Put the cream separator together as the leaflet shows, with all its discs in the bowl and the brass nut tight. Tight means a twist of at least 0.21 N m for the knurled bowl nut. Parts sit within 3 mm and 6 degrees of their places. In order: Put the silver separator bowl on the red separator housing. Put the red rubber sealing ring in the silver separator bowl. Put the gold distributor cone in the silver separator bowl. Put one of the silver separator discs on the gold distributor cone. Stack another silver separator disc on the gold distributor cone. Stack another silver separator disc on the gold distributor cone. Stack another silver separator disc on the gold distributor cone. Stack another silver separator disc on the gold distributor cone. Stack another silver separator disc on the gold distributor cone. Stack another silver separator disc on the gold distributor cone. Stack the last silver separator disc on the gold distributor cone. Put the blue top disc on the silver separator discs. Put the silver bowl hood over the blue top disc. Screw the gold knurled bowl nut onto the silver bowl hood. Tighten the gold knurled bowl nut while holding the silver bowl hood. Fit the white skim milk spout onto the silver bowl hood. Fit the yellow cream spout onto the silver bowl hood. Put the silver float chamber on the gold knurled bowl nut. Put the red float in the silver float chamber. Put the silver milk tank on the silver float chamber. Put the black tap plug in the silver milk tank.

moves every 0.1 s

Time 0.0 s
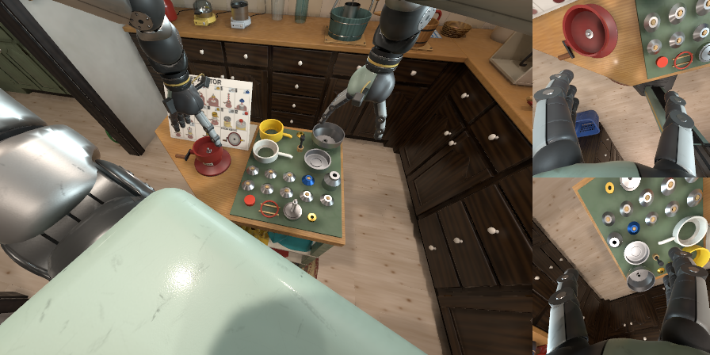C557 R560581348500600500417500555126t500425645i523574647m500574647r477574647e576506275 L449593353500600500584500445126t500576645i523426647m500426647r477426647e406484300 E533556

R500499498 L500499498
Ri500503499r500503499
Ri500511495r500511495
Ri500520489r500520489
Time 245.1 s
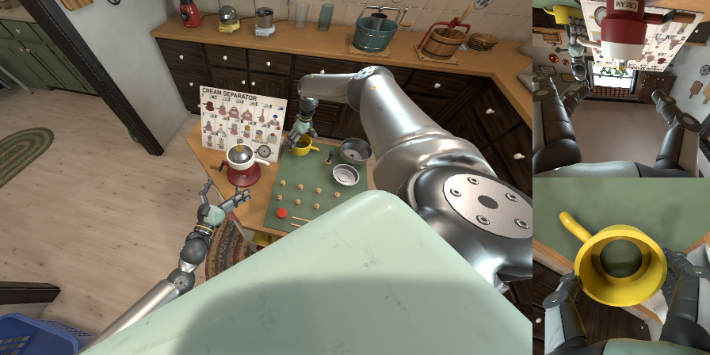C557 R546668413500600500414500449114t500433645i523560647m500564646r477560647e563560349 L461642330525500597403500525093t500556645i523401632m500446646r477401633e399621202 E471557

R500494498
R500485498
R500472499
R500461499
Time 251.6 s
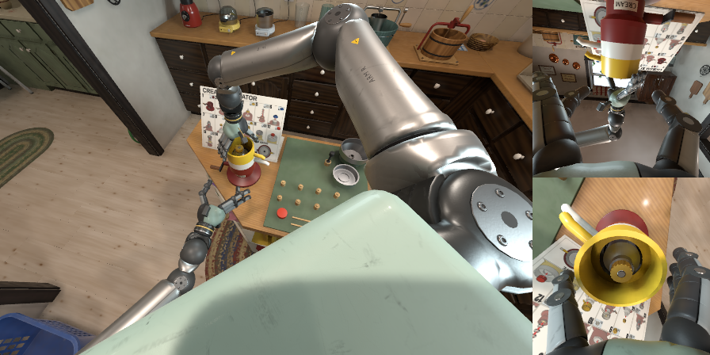C557 R474637375500600500414500449126t500420642i523578644m500578644r477579644e536534348 L461642330525500597403500525093t500556645i523401632m500446646r477401633e399621202 E471557

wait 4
R500497499
R500491499
R501485499
R501483499
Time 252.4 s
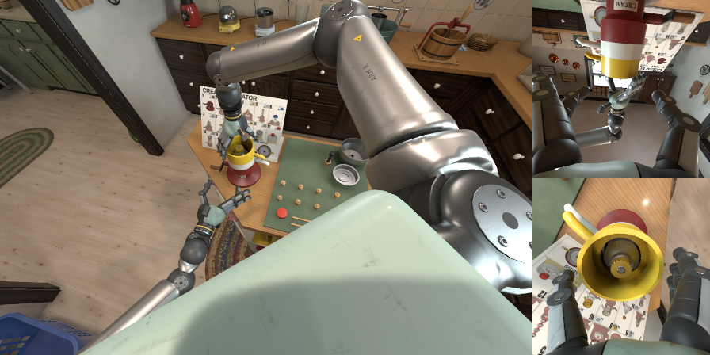C557 R474633375500600500414500449126t500420642i523578644m500578644r477579644e537533348 L461642330525500597403500525093t500556645i523401632m500446646r477401633e399621202 E471557

R501484499
R500490499
hold
R501499499
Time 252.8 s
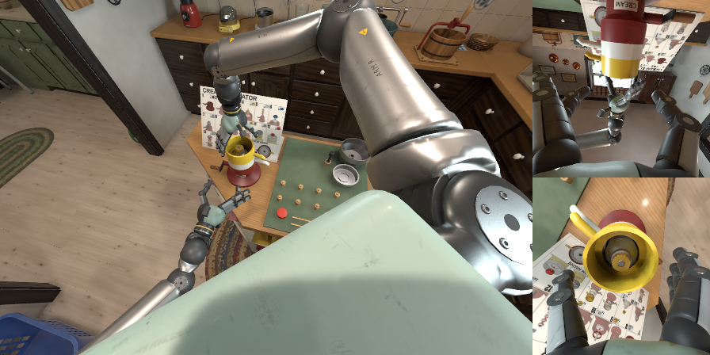C557 R473629375500600500414500449126t500420642i523578644m500578644r477579644e537530348 L461642330525500597403500525093t500556645i523401632m500446646r477401633e399621202 E471557

hold
hold
hold
R507493498
R515487498500501500500
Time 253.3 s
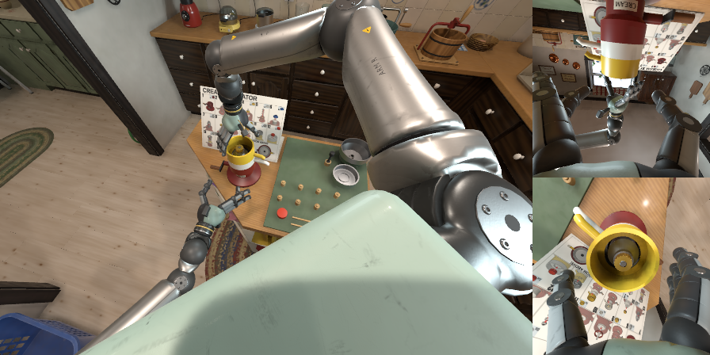C557 R476627374500600500414500449126t500420642i523578644m500578644r477579644e539530348 L461642330525500597403500525093t500556645i523401632m500446646r477401633e399621202 E471557

R529489497
R542495495500501500500
R550498495500502500500e545496499
R552499495500503500500e546495496
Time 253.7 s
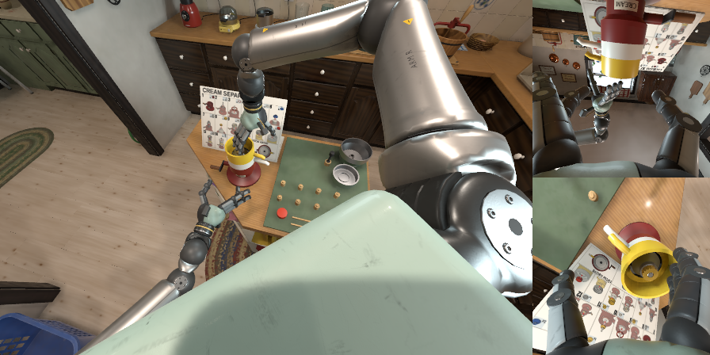C557 R494625373500600501413500451126t500420642i523578644m500578644r477579644e555527348 L461642330525500597403500525093t500556645i523401632m500446646r477401633e399620202 E471557

R552499494499503500500
R552500494499502500500
R552502495500502500500
R552506495500503499500
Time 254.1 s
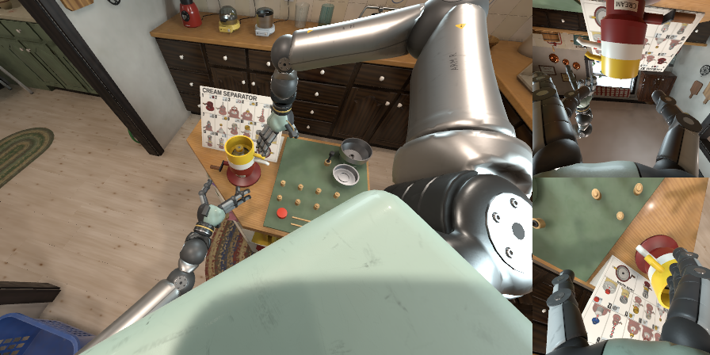C557 R516626371500600500411500455126t500420642i523578644m500578644r477579644e577528344 L461642330525500597403500525093t500556645i523401632m500446646r477401633e399621202 E471557

R550511495500503499500
R549515494500503500500
R549516494500503500500e538512482
R549516494
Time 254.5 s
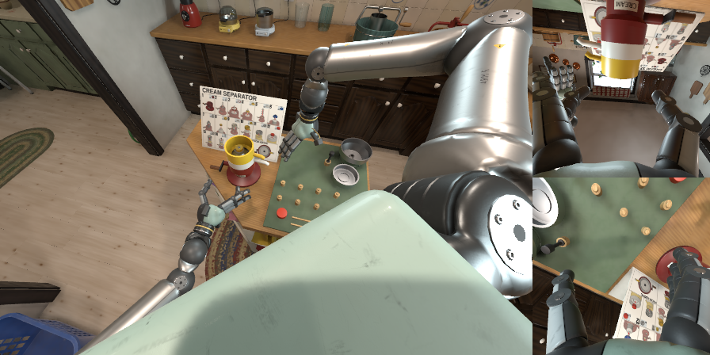C557 R538633369500600500409500458126t500420642i523578644m500578644r477579644e595533336 L461642330525500597403500525093t500556645i523401632m500446646r477401633e398621202 E471557

R548515495500502500500
R548516495500503499500
R549516495500503499500
R549516494500503500500
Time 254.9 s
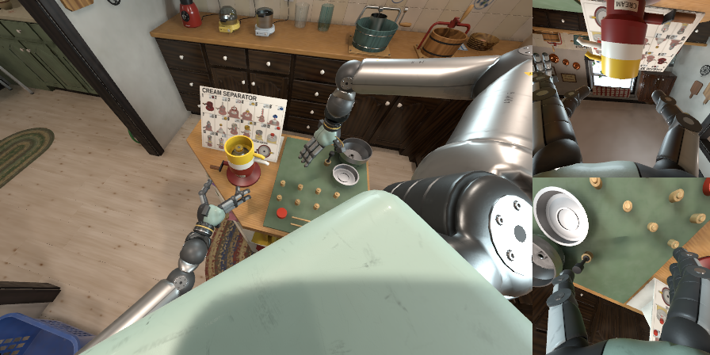C557 R560641367500600500408500462126t500420642i523578644m500578644r477579644e610541326 L461642330525500597403500525093t500556645i523401632m500446646r477401633e398621202 E471557

R548516494500503500500
R548516494
R548516495501502499500
R548517495
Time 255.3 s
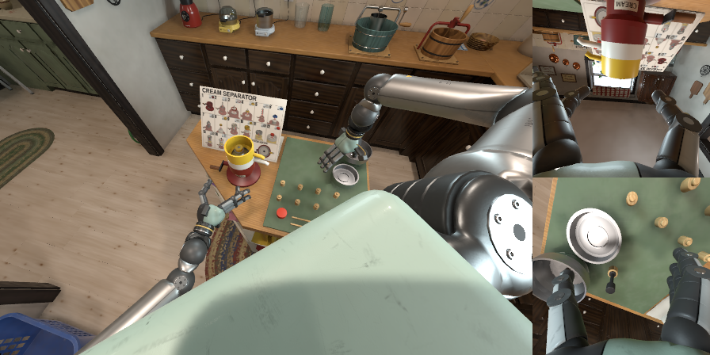C557 R581648365500600500406500465126t500420642i523578644m500578644r477579644e621549313 L460642330525500597403500525093t500556645i523401632m500446646r477401633e398621203 E471557

R544519496500502500500
R538522496500502500500
R523522497e503500496
R509519498e499497504
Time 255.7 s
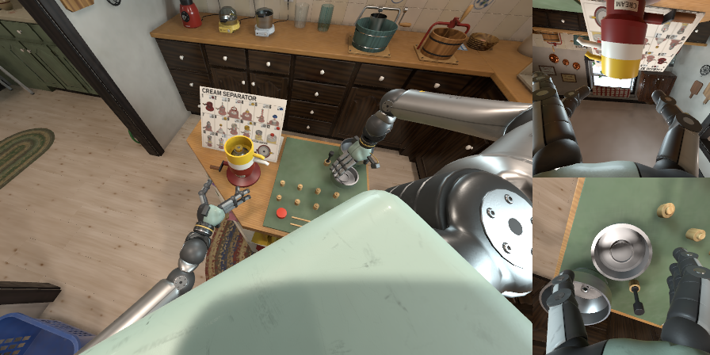C557 R594658364500600499406500467126t500420642i523578644m500578644r477579644e625553307 L460642330525500597403500525093t500556645i523401632m500446646r477401633e398621203 E471557

R501510499e498498505
Re500500502
R499498498
hold
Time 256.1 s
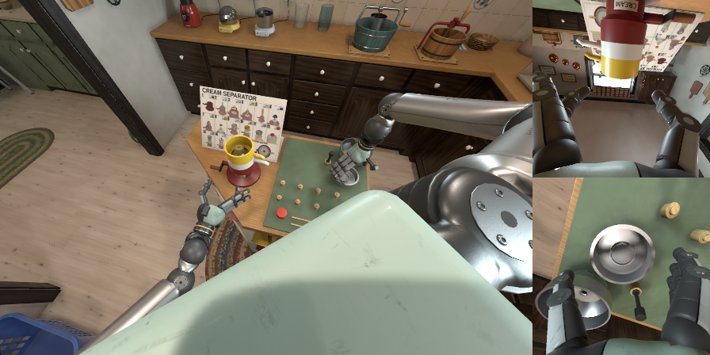C557 R595660364500600500406500467126t500420642i523578644m500578644r477579644e625552307 L460642330525500597403500525093t500556645i523401632m500446646r477401633e398621203 E471557

R500500498
R499507499
R498514498
R498520498
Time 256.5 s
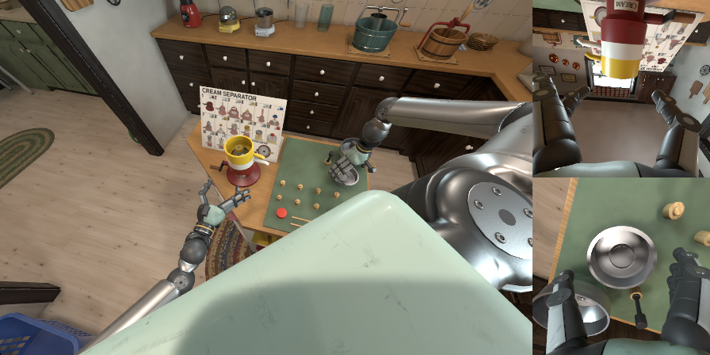C557 R594665364500600500406500467126t500420642i523578644m500578644r477579644e624552309 L460642330525500597403500525093t500556645i523401632m500446646r477401633e398621203 E471557

R499524498
R500522498
R500516498
R500508499
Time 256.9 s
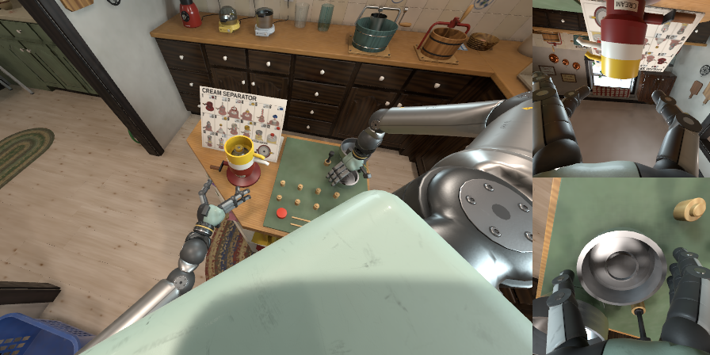C557 R594673364500600500406500467126t500420642i523578644m500578644r477579644e621552314 L460642330525500597403500525093t500556645i523401632m500446646r477401633e398621202 E471557

hold
hold
R499498498
hold
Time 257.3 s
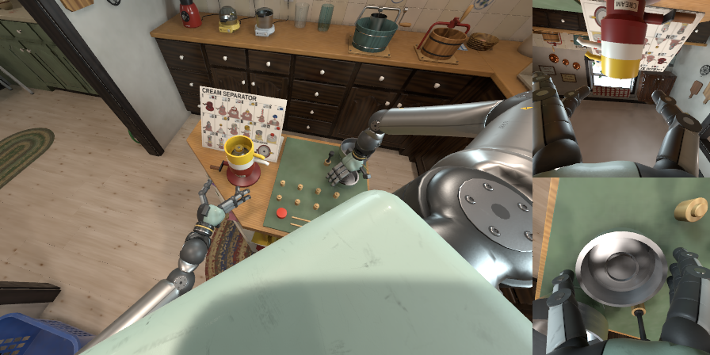C557 R594674364500600500406500467126t500420642i523578644m500578644r477579644e621552314 L460642330525500597403500525093t500556645i523401632m500446646r477401633e398621203 E471557

Rt500505502i500498501m500497501r500495502
Rt500509502i500494502m500494502r500492502
Rt500511502i500491502m500491502r500489502
Rt500508501i500491502m500491502r500490501
Rt500503500i500491501m500490501r500490500
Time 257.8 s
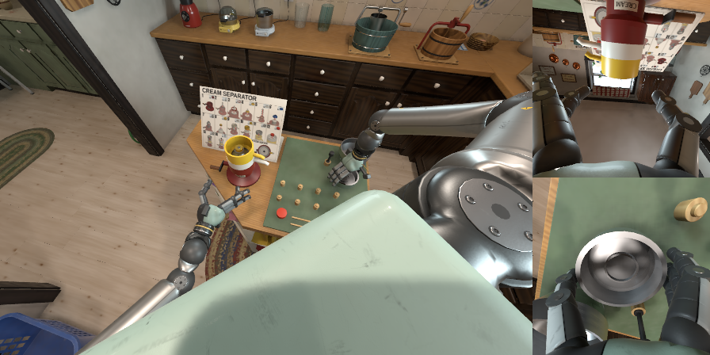C557 R594674364500600500406500467122t500430645i523570646m500569646r477567647e621552314 L460642330525500597403500525093t500556645i523401632m500446646r477401633e398621203 E471557

Rt500503500i500490500m500490500r500495500
Rt500506500i500495500m500501500r500495500
Rt500498500i500495500m500502500r500496500
Rt500503502i500498501m500495502r500498501
Rt500513504i500493502m500489502r500493502
Rt500524505i500490502m500485502r500489502
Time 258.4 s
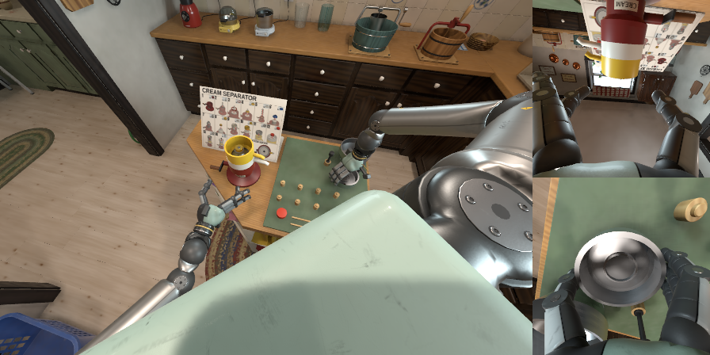C557 R594673364500600500406500467116t500431645i523560647m500565647r477561647e621552314 L460642330525500597403500525093t500556645i523401632m500446646r477401633e398621203 E471557

Rt500525504i500489501r500487501
Rt500525503i500488501m500484501r500486501
R499498498m500484502
R498496496
R496493494
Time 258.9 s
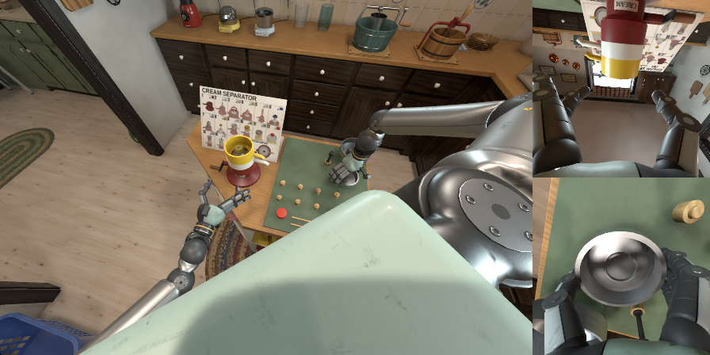C557 R594673362500600500406500467114t500433645i523560647m500565646r477561647e621552313 L460642330525500597403500525093t500556645i523401632m500446646r477401633e398621202 E471557

R495490492
R495484493
R496479496
R492474499
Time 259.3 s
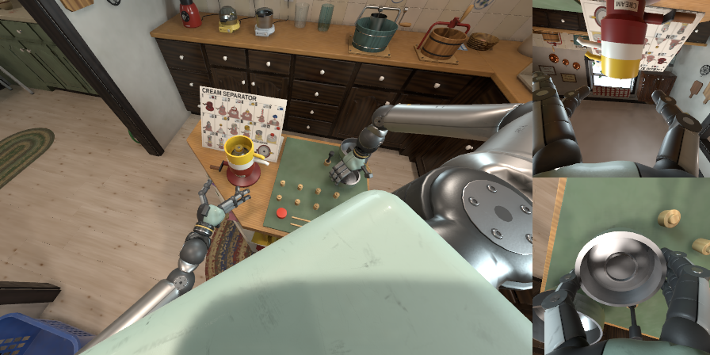C557 R592666361500600500406500467114t500433645i523560647m500565646r477561647e624552309 L460642330525500597403500525093t500556645i523401632m500446646r477401633e398621202 E471557

R481469502
R469469503
R458472504
R452474504
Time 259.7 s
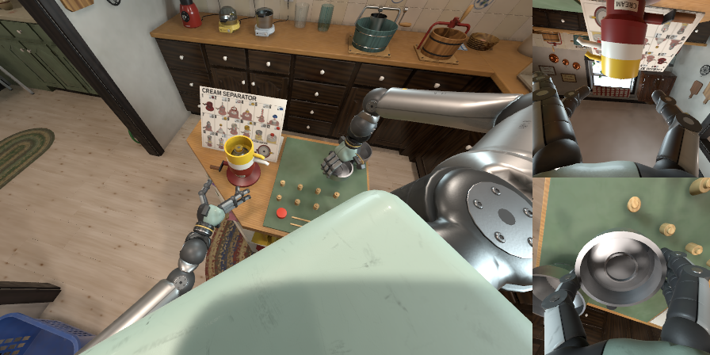C557 R577654363500600500406500467114t500433645i523560647m500565646r477561647e622551312 L460642330525500597403500525093t500556645i523401632m500446646r477401633e398621203 E471557

R451475504
R451475504
R452475504
R452475504
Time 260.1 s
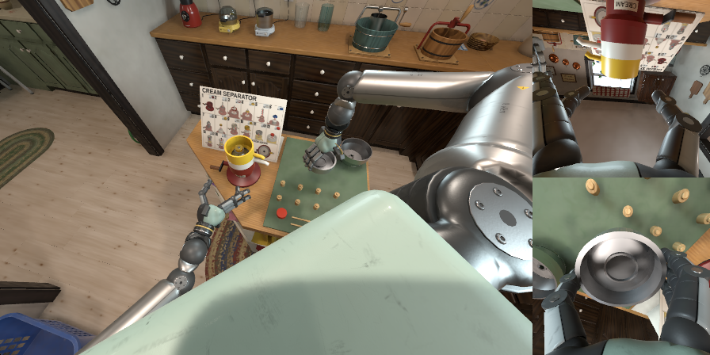C557 R556644365500600500406500467114t500433645i523560647m500565646r477561647e613547324 L460642330525500597403500525093t500556645i523401632m500446646r477401633e398621202 E471557

R452475503
R451475503
R450475504e463483526
R451475504e459473524
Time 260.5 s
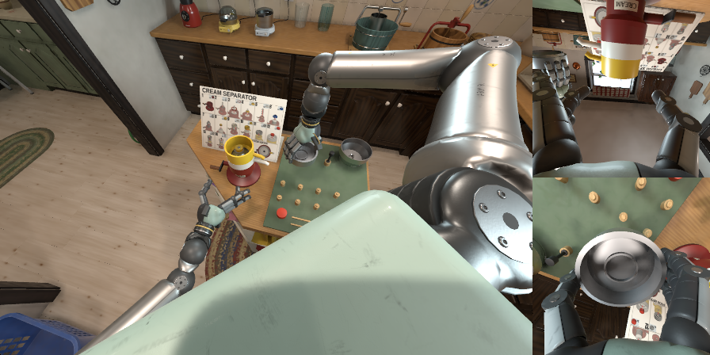C557 R535634367500600500406500467114t500433645i523560647m500565646r477561647e599542335 L461642330525500597403500525093t500556645i523401632m500446646r477401633e398621202 E471557

R452474504e456471521
R453475504e458476517
R451475504500500500500e454476515
R451478504m500483502e452476512
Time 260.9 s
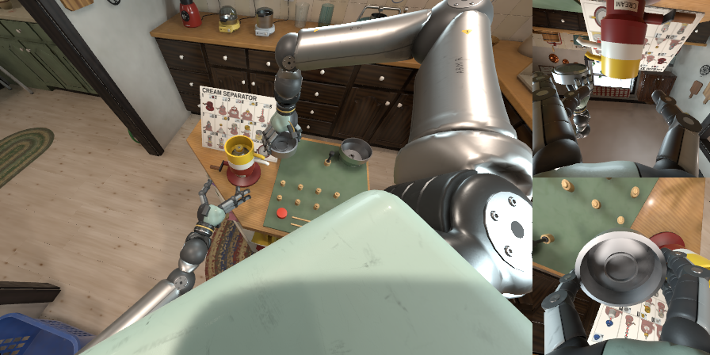C557 R514624370500600500406500467114t500433645i523560647m500565646r477561647e580530343 L461642330525500597403500525093t500556645i523401632m500446646r477401633e399621202 E471557

R449481504
R448485504
R447486504e447489505
R449488504e447487501
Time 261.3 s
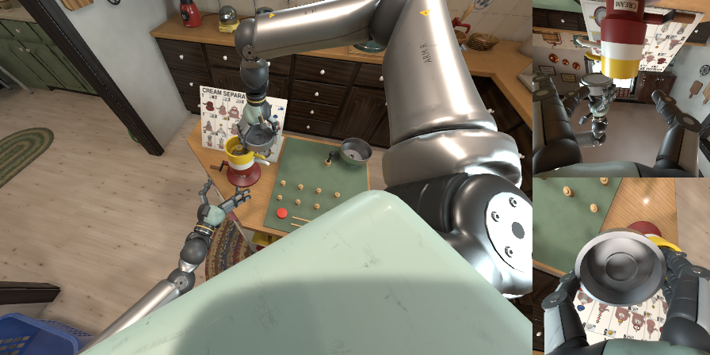C557 R491618372500600499406500467114t500433645i523560647m500565646r477561647e559524346 L461642330525500597403500525093t500556645i523401632m500446646r477401633e399621202 E471557

R451488504e448490498
R458490503e455495497
R469492502
R482494501
